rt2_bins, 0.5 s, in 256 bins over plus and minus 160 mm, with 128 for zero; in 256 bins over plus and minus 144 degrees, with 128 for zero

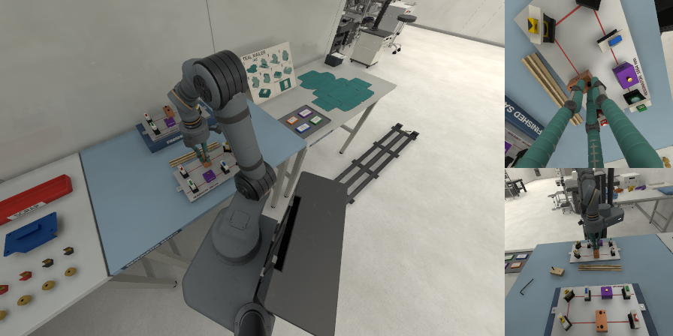R 349 -264 72, 1 0 -100, -95 30 -1, 17. Base. Camera -32 101 667, 22 -54 -81, -92 -38 0

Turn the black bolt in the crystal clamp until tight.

0 128 128 127 127 128 173 220 128 128 128
